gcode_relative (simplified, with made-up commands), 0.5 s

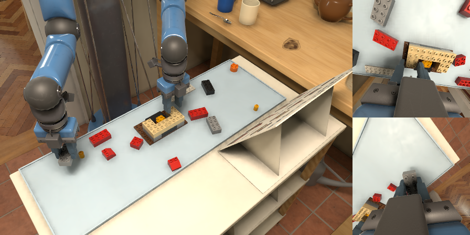R 405 -413 104, 0 -1 -100, -61 -79 1, 30. L 419 -47 76, 0 0 -100, -1 -100 0, 36. Base. Camera 974 -502 804, -51 44 -74, 63 78 3

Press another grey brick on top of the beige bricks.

T1 G91 G1 X15.4 Y138.5 Z-2.5 A0.3 B-0.1 C19.5 S1.3
T2 G91 G1 X-19.1 Y93.6 Z4.2 A-0.1 B-0.1 C-10.5 S41.3
